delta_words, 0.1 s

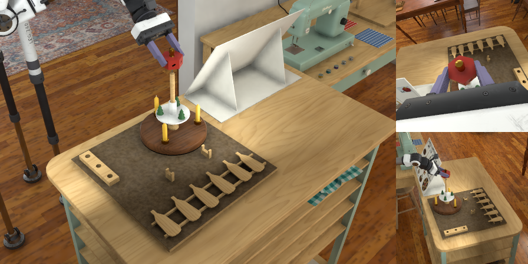R -62 662 1116, 55 60 -58, -72 -1 -69, 54. Base. Camera 947, 1 64 77, 100 -2 0

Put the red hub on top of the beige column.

R down 6 close 10
